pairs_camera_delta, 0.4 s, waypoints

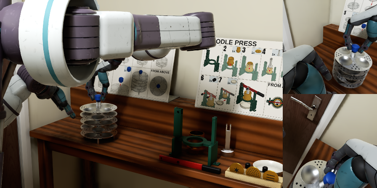R -183 10 1749, 0 97 23, -81 -14 58, 22, tips 21 36 152, 34 77 154, 9 79 154. L -278 71 1603, 53 76 38, 33 22 -92, 18, tips 21 -31 153, 23 -85 155, 9 -54 92. Base. Camera 625, 1 -97 -24

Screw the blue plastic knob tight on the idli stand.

R: position x=-1 y=+2 z=-1 rotation rx=-0.1 ry=+25.4 rz=+6.7 grip=-15 thumb thumb_x=+3 thumb_y=+14 thumb_z=-3 index index_x=-2 index_y=-8 index_z=-2 middle middle_x=+0 middle_y=-7 middle_z=-2 | L: position x=+0 y=+0 z=+0 rotation rx=+0.0 ry=-0.3 rz=+0.1 grip=-1 thumb thumb_x=+0 thumb_y=+0 thumb_z=+0 index index_x=+0 index_y=+0 index_z=-1 middle middle_x=+0 middle_y=+0 middle_z=+0 | base forward=+0 left=+0 turn_left=+0.0
